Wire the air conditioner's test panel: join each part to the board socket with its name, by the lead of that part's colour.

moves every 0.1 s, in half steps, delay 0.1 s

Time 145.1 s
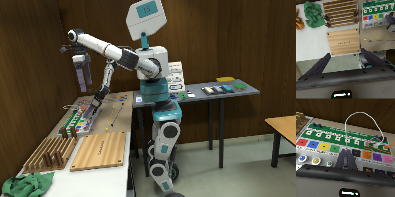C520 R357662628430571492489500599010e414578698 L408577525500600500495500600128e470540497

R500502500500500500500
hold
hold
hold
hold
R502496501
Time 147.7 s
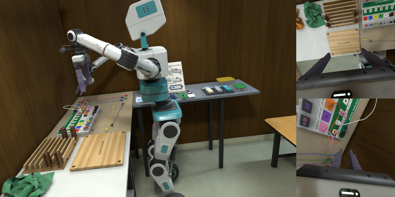C520 R331635691440580504428448454026e429556731 L408577525500600500495500600128e470540497

R464546586556432510500e513540525
R466552583556432510500e512544522
R466562575554434509500e504550512
R465570565549442508500e496550500
R470570547539456506500e490548486
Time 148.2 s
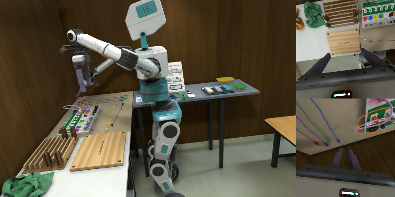C520 R323647711432573503473479406026e431566735 L408577525500600500495500600128e470540497

R475564527527470503500e484552480
R482540512515484503500e491536485
R492524502506492502500
hold
R500502500
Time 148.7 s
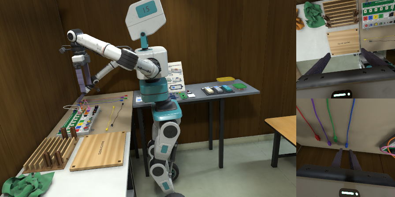C520 R317661719429570501499500400026e429576732 L408577525500600500495500600128e470540497

R500500500
hold
hold
R491516499
R485534497501502498500
R489540498
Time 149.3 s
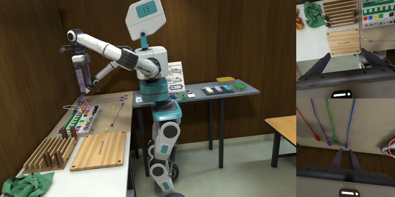C520 R316663719429570501499500400026e428577730 L408577525500600500495500600128e470540497

R496534500500500500480
R499520502
hold
hold
hold
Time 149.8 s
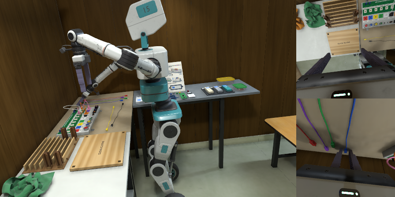C520 R315669718429571501498500400021e426582726 L408577525500600500495500600128e470540497

hold
hold
hold
R501486498497504498500
R506462494492510497500
R516430479479522496500
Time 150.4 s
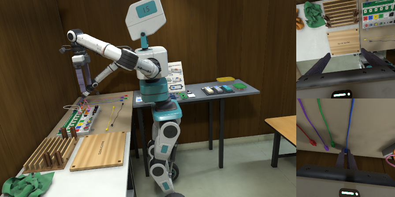C520 R315666718430571502495497400010e426579728 L407577525500600500495500600128e470540497

R532410461466536494500
R545410445453550491500
R554424435446558491500e522458529 Le500500500
R559438426443562489500
R563448421442564491500
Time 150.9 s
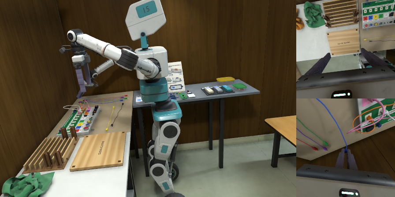C520 R326646705435576501456464418010e432569736 L408577525500600500495500600128e470540497

R563456417440564490500
R562464414440564490500
R557470404441562488500
R554476394444558490500e483498482
R548482386447554490500e477500476
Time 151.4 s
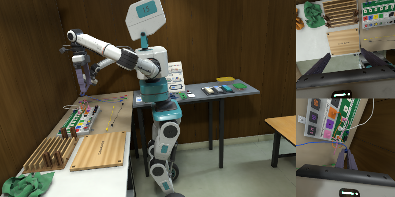C520 R342635682441581495421441485010e434567738 L408577525500600500495500600128e470540497

R541488381449552491500e471506467
R534496377451548492500e463516455
R529498371454544494500e460520448
R523504368457540496500
R518510364460536496500
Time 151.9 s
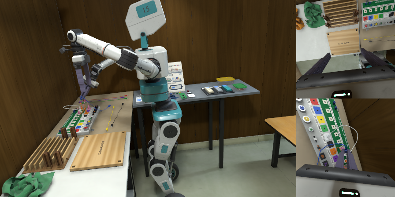C520 R352633644442580484426456550010e423571723 L408577525500600500495500600128e470540497

R512514363462534497500
R511520364462532497500e467542407
R512528367463532498500e475546403
R511536372463532498500e484554399
R509552382466532497500e496564402
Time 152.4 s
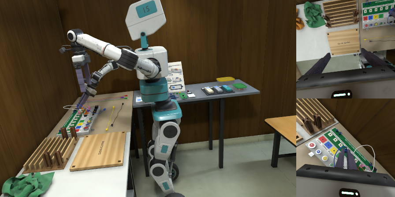C520 R356639611439575476443478579010e415580703 L408577525500600500495500600128e470540497

R507564397468528498500e506564409
R505572429475522498500
R503568462482516498500
R500548486491508499500
R499526497497502501500
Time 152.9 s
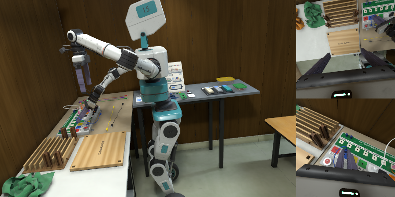C520 R357656591435571473462499592010e417596682 L408577525500600500495500600128e470540497

hold
hold
hold
R501508503
R501516503498500499500
R501518503
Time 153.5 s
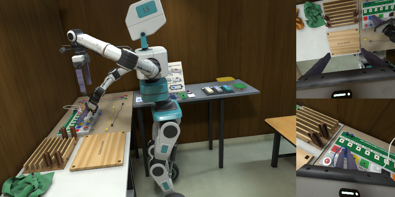C520 R357658591435571473462500592010e418599681 L408577525500600500495500600128e470540497

R501514503
R502516501
R502520501
R501524503502502497500
R501530506
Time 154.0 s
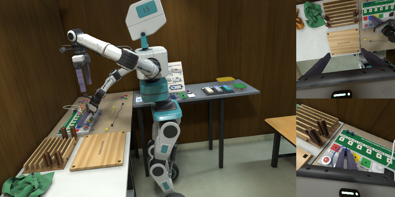C520 R357661591434570472462501592010e419601682 L408577525500600500495500600128e470540497

R503534507504500493500
R503540509
R503542509505502492500
R503542509505502492500
hold
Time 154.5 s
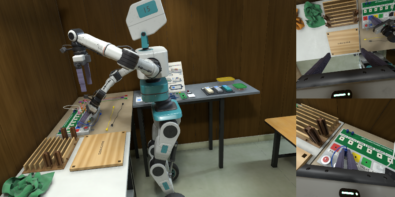C520 R357662591434570473462500592010e419602681 L408576525500600500495500600128e470540497

hold
R501522506503502495500e499498497
R499506502501500498516e497494501
R500504500500500500500e499498502
hold
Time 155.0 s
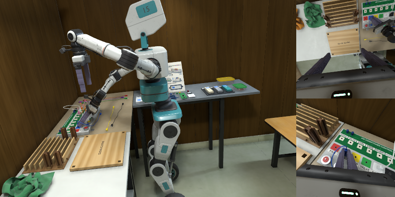C520 R357662591434569472462500592019e419602682 L408577525500600500495500600128e470540497

R498500499
R502494501
R513482506501500498500
R526464512502500497500
R545440519505498496500
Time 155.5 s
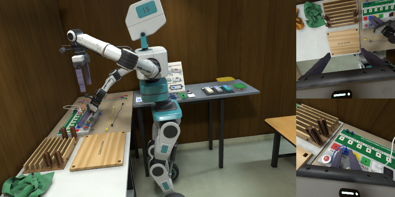C520 R359660592434570473462500592026e419601682 L408577525500600500495500600128e470540497

R564420527509496494500e484456532
R575410534517492492500e481442526
R581410540526488488500e482436512
R583422544537484483500e483430496
R581434548549480479500
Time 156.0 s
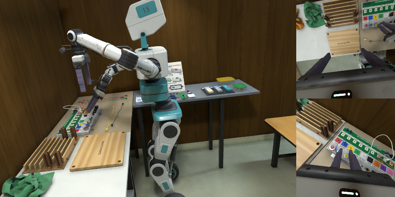C520 R378638601441578480455489588026e415589690 L408577525500600500495500600128e470540497

R575454546561474475500
R568474546568470472500e493422436
R557492548570470469500e501406432 Le500500500
R545502555570472465500e509402430
R531510570564478460500e514418445
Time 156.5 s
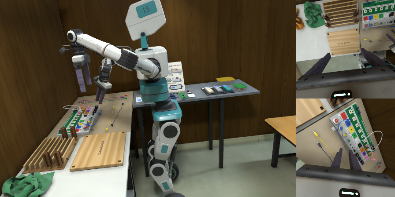C520 R397630616466591523426458553026e413562674 L408577525500600500495500600128e470540497

R516516586557486456500e514442466
R497522600544496454500e508466491
R482526610530506453500e501484510
R468530613519516455500e494510532
R462534611512520460500e486542536
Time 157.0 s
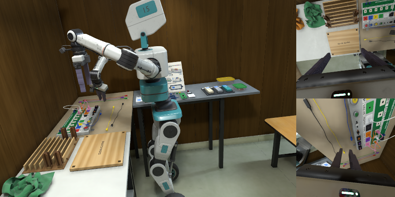C520 R396635640499584554411475538026e415554671 L408577525500600500495500600128e470540497

R463542609512520463500e488560530
R468544601513516465500e493562515
R480544580510512473500e496556500
R489544557509506482500
R497532531507500490500
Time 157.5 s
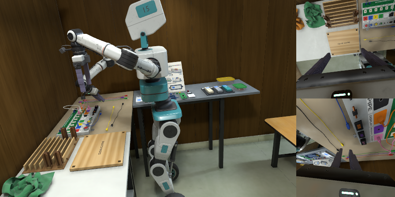C520 R388647667535572560414499551026e413570677 L408577525500600500495500600128e470540497

R500518512
R501508503
R500502500502500501500
hold
hold
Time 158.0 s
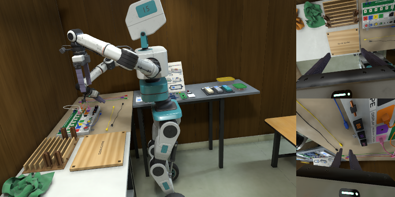C520 R388650669536571561414500551026e413573676 L408577525500600500495500600128e470540497

R500500500
hold
R500500500500498500500
R500500496500490504500
R501498487499478509500
R503494466500458514500
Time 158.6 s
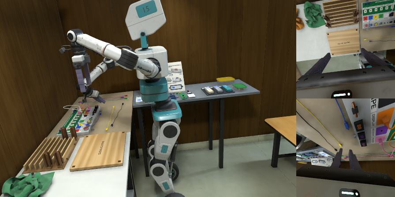C520 R388650667528572564410497543026e413570677 L407577525500600500495500600128e470540497

R499496447502440516500
R487508428502434501500e509486446
R476524423503438485500e513514425
R477548452504458483500e512536441 Le500502500
R486562489503478492500
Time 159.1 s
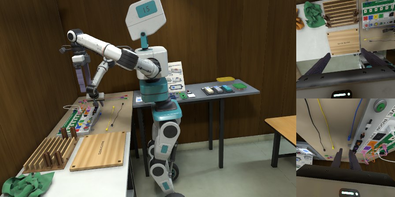C520 R385653651494571570400498494026e414568667 L408577525500600500495500600128e470540497

R494550506501490498500
R498528506
hold
hold
hold
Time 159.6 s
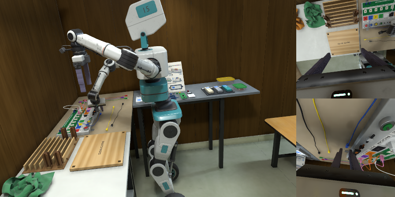C520 R383662652491571570401500488026e415575663 L408577525500600500495500600128e470540497

R500514504498506499500
R497528508498510499500
R497528508
R499518502500502500484
R500508500
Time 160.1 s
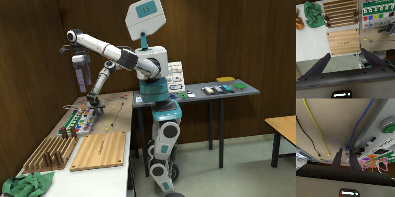C520 R383666653495571570400500492026e416578663 L407577525500600500495500600128e470540497

hold
hold
hold
hold
R500502500
R500512500
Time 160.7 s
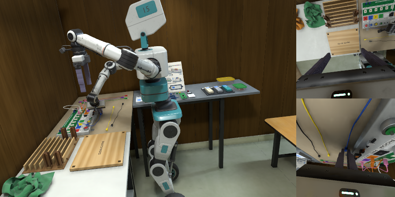C520 R383667653495571570400500492011e416579663 L408577525500600500495500600128e470540497

R500522500500500500494e503530502
R500520500
hold
hold
hold
R503500499496500500500
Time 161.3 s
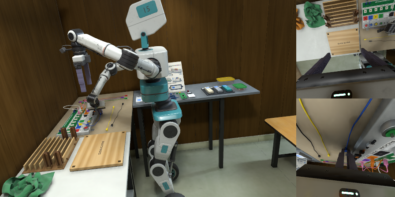C520 R383667653495570571400500493010e416582663 L408577525500600500495500600128e470540497

R502474497493500500500
R500428488491504503500
R499390476484510506500e486418534
R490382456474516512500e492412531
R481392438465520513500e499426528
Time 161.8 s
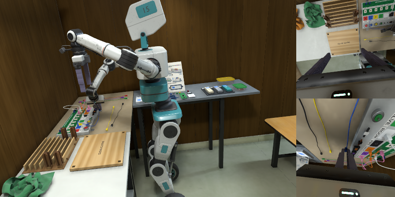C520 R383651649494577563400495497010e413566671 L408577525500600500495500600128e470540497

R470416417456524517500e503444518
R462438404448526521500
R455456397445528522500
R450472394444528524500
R444486390443530525500
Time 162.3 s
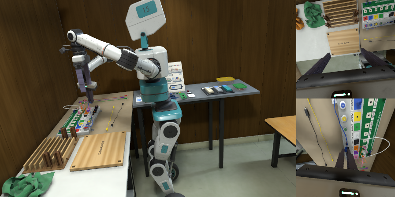C520 R375633627491595529404484523010e414557674 L408577525500600500495500600128e470540497

R442496391443530525500e497514512
R437506395443530525500e496520509
R434516396443528525500e496532507
R433532397445528526500
R434546403445528526500
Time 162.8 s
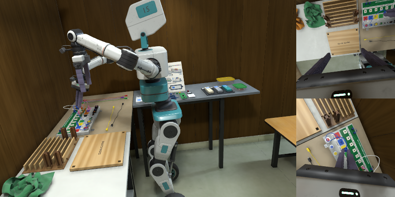C520 R359632599471594484420485557010e413562676 L408577525500600500495500600128e470540497

R443568415452526523500
R455586430458522521500
R471590453471514515500
R487580475482508510500e510556480
R497554491
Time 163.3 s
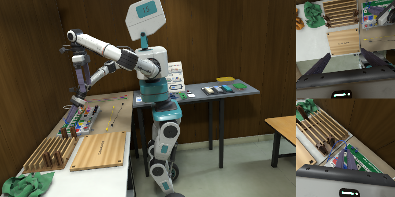C520 R345649578448575459436499577010e414581670 L408577525500600500495500600128e470540497

R501532498
R502514501500500500500
hold
hold
hold
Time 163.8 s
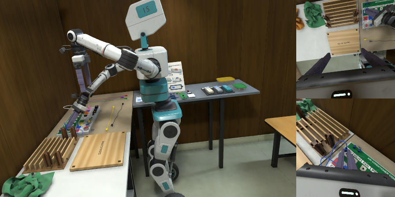C520 R344657577446572456438501578010e415585669 L408577525500600500495500600128e470540497

hold
R499508509
R500516514501500503500
R501518513
R501514506
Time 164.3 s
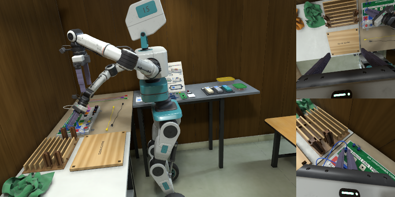C520 R344659579445572457438500578010e415586670 L408577525500600500495500600128e470540497

R500514500501500498500
R502520501
R502526504502502497500
R501532506503502495500
R503540507506502494500
